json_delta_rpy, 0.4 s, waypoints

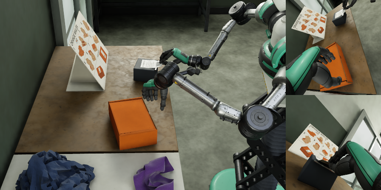R 549 -254 101, 86 -5 -50, 50 -4 87, 0, tips 15 39 123, 22 48 125, 4 51 125, -13 47 121, -27 49 110. L 519 233 184, -1 0 -100, -51 86 0, 56, tips 15 -12 124, 21 -82 125, 4 -82 125, -13 -83 122, -27 -85 109. Base. Camera 417 1416 1011, 11 -82 -56, -99 -14 1

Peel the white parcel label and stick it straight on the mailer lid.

{"right": {"position": {"x": -13.5, "y": 1.0, "z": 59.0}, "rotation": {"roll": 0.1, "pitch": 0.0, "yaw": 0.5}, "thumb": {"thumb_x": 3.5, "thumb_y": 19.1, "thumb_z": -8.0}, "index": {"index_x": -1.4, "index_y": -8.8, "index_z": -3.9}, "middle": {"middle_x": 0.0, "middle_y": -3.8, "middle_z": -2.5}, "ring": {"ring_x": 0.6, "ring_y": -1.1, "ring_z": -0.6}, "little": {"little_x": 0.1, "little_y": 0.0, "little_z": 0.0}}, "left": {"position": {"x": -1.1, "y": 0.0, "z": 0.3}, "rotation": {"roll": 0.1, "pitch": -0.2, "yaw": 0.1}, "grip": 0.57, "thumb": {"thumb_x": 0.0, "thumb_y": -0.2, "thumb_z": 0.0}, "index": {"index_x": 0.0, "index_y": 1.1, "index_z": 0.0}, "middle": {"middle_x": 0.1, "middle_y": 0.6, "middle_z": 0.0}, "ring": {"ring_x": 0.0, "ring_y": 0.8, "ring_z": 0.0}, "little": {"little_x": 0.0, "little_y": 0.5, "little_z": 0.0}}, "base": {"forward": 0.6, "left": -0.1, "turn_left": 0.0}}
